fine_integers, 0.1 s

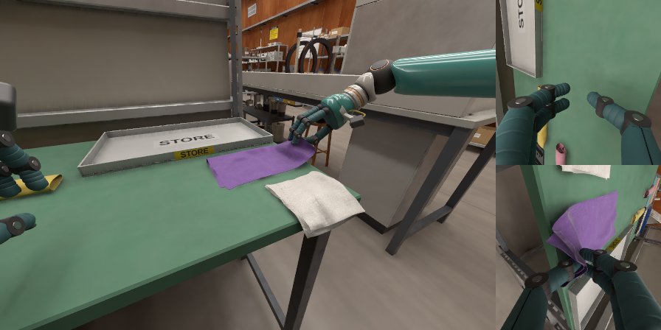R 525 -344 42, 24 75 -62, 0 64 77, 0, tips 0 -4 146, 12 9 147, -12 9 148. L 417 109 88, 61 -6 -79, -79 -6 -61, 22, tips 0 20 145, 12 -19 146, -12 -19 146. Base. Head -26 29. Camera 190 -40 206, 79 -38 -48, -44 -90 0
52479,-34448,4220,1597,26398,12395,0,0,-368,14642,1152,935,14749,-1151,897,14751,41686,10912,8783,-19009,18370,-7146,2250,0,2040,14510,1152,-1902,14640,-1151,-1939,14599,0,0,0,-4514,4977

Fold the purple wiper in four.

52554,-33071,5709,1442,26997,10995,0,0,455,14230,1152,256,14507,-1152,218,14437,41658,10927,8756,-19013,18374,-7142,2289,0,2108,14507,1151,-1890,14645,-1152,-1989,14601,20,-9,1,-4492,4976
